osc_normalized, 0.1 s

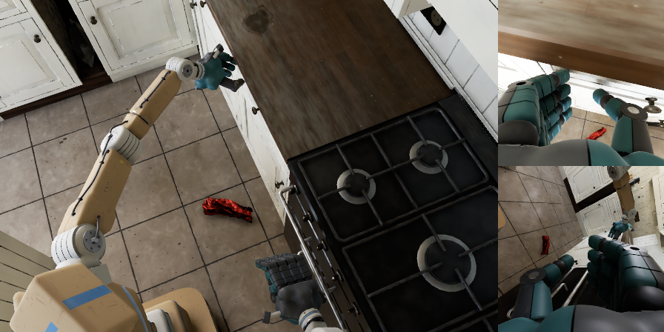R 507 37 895, -14 88 -45, 37 47 80, 26, tips 0 -28 180, 43 24 184, 14 24 184, -14 24 184, -43 24 184. L 668 781 798, 71 13 -69, 23 -97 6, 43, tips 0 37 180, 43 -31 182, 14 -31 182, -14 -31 182, -43 -31 182. Camera 383 -205 2164, 13 41 -90, 92 -38 -4

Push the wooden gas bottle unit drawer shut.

[0.009, 0.004, -0.005, -0.002, 0.003, -0.002, 0.67, 0.000, 0.000, 0.000, 0.000, 0.000, 0.000, 0.000, 0.000, 0.000, 0.000, 0.000, 0.000, 0.000, 0.000, 0.000, -0.046, -0.001, 0.001, 0.000, 0.000, 0.001, 0.40, 0.000, 0.000, 0.000, 0.000, -0.007, 0.000, 0.000, 0.000, 0.000, 0.000, 0.000, 0.000, 0.000, 0.000, 0.000]
